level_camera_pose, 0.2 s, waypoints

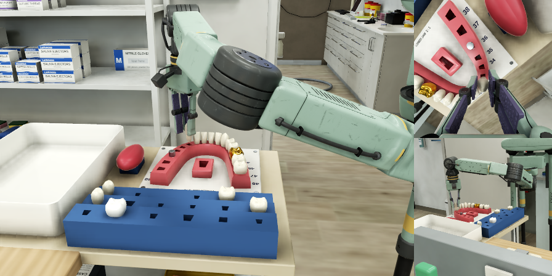R -53 322 855, 0 100 0, -65 0 76, 21. Base. Camera 402, -1 38 92, 100 1 0
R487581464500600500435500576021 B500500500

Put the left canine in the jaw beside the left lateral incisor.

R487583464500600500436500576013
